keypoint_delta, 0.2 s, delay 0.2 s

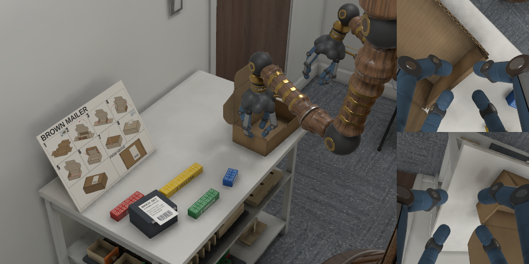R 460 1282 2074, -35 94 -2, -81 -31 -49, 66, tips 0 -43 179, 43 0 179, 0 43 179, -42 0 179. L 203 1340 1790, 0 100 0, 78 0 -63, 49, tips 0 34 179, 35 0 179, 0 -35 179, -34 0 179. Base. Camera 1445, -1 60 80, 100 1 0

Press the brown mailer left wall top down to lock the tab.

R500500500504502502496499498t500500500i500500500m500499500r500500500 L501514499503500497496500503t500500500i500500500m500500500r500500500 B500500500
